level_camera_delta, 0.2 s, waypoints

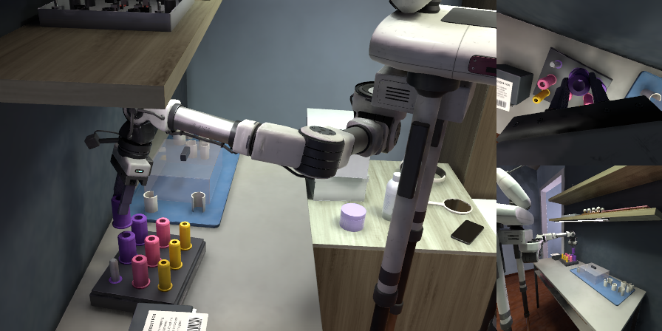R -261 590 935, -26 96 -13, -48 -1 88, 36. Base. Camera 1555, 1 46 89, 100 -3 0

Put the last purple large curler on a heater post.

R498505442499500500490 B500500500
